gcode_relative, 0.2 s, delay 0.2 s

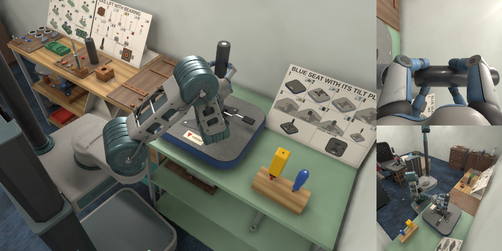R 580 -114 298, 88 47 -1, 33 -62 71, 67, tips 0 -43 156, 43 0 157, 0 43 157, -43 0 157. Base. Camera -169 -617 921, 52 46 -72, 68 -73 2

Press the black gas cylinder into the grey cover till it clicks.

G91 G1 X-0.3 Y-0.3 Z-5.2 A0.0 B0.0 C0.0 S52.0
